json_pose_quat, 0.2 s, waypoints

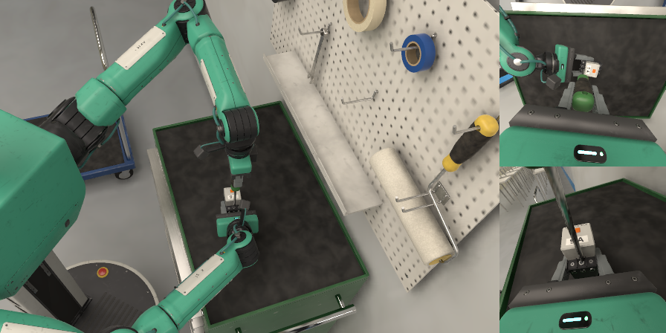R 427 392 25, -51 73 -46, 82 57 0, 45. L 442 377 207, 0 0 -100, -59 81 0, 32. Camera 706 -203 1168, -21 53 -82, 90 44 5
{"right": {"position": [0.427, 0.392, 0.025], "rotation": [0.461, -0.395, -0.758, -0.240], "gripper": 0.045}, "left": {"position": [0.442, 0.377, 0.207], "rotation": [0.001, 0.309, -0.951, -0.002], "gripper": 0.032}}

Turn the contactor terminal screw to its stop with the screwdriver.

{"right": {"position": [0.427, 0.393, 0.024], "rotation": [0.464, -0.390, -0.757, -0.244], "gripper": 0.035}, "left": {"position": [0.443, 0.375, 0.202], "rotation": [0.000, 0.053, -0.999, 0.002], "gripper": 0.000}}
